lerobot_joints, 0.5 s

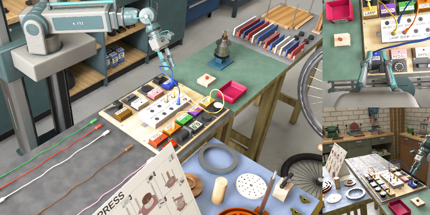R joints -37 97 9 3 -21 -69 43, 555 284 127, 57 2 -82, -4 -100 -5, 20. Torso joints 624. Camera 1369 -743 960, -49 60 -63, 75 66 5
{"j1.pos": -36.8, "j2.pos": 97.3, "j3.pos": 9.1, "j4.pos": 3.2, "j5.pos": -20.6, "j6.pos": -69.0, "j7.pos": 42.8, "grip.pos": 21, "t1.pos": 624.3}

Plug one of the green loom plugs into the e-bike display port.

{"j1.pos": -21.4, "j2.pos": 112.9, "j3.pos": 20.2, "j4.pos": 14.6, "j5.pos": 2.5, "j6.pos": -91.8, "j7.pos": 47.1, "grip.pos": 21, "t1.pos": 624.2}
